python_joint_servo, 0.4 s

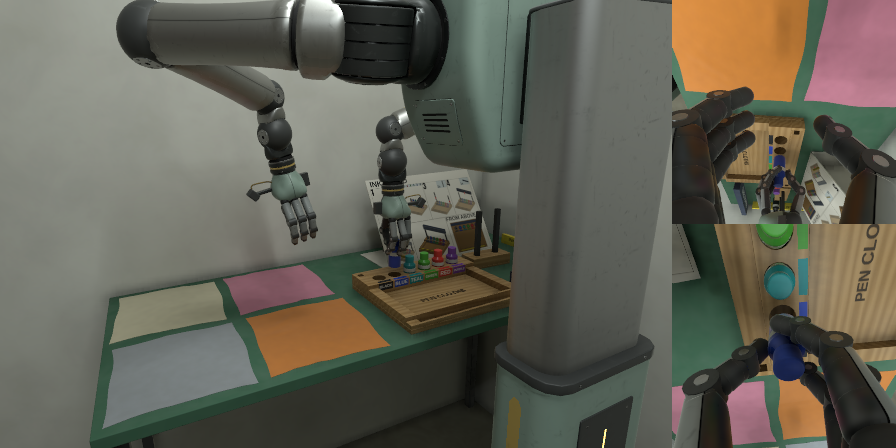R joints 85 16 -111 98 -69 -5 -9, 449 -49 122, -5 0 -100, -100 1 5, 28, tips 0 -21 144, 23 -3 146, 0 24 147, -23 3 145. L joints 102 54 -118 119 -62 2 -28, 445 226 213, 0 -17 -98, 100 -2 0, 54, tips 0 37 145, 23 -35 147, 0 -35 146, -23 -35 146. Torso joints 863. Base. Camera -478 554 490, 88 -41 -26, -43 -90 -3
right.servo_j([1.481, 0.287, -1.935, 1.704, -1.201, -0.090, -0.153])
right.gripper.move(0.028)
right.move_thumb(0.000, -0.021, 0.144)
right.move_index(0.023, -0.003, 0.146)
right.move_middle(0.000, 0.024, 0.147)
right.move_ring(-0.023, 0.003, 0.145)
left.servo_j([1.783, 0.941, -2.056, 2.076, -1.083, 0.040, -0.491])
left.gripper.move(0.054)
left.move_thumb(0.000, 0.037, 0.145)
left.move_index(0.023, -0.035, 0.147)
left.move_middle(0.000, -0.035, 0.146)
left.move_ring(-0.023, -0.035, 0.146)
torso.move(0.863)
base.move(0.000, 0.000, 0.000)

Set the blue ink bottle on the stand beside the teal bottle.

right.servo_j([1.457, 0.278, -1.947, 1.679, -1.178, -0.110, -0.170])
right.gripper.move(0.013)
right.move_thumb(0.000, -0.008, 0.139)
right.move_middle(0.000, 0.007, 0.141)
right.move_ring(-0.023, 0.001, 0.144)
left.servo_j([1.783, 0.942, -2.056, 2.076, -1.082, 0.040, -0.492])
left.move_index(0.023, -0.035, 0.146)
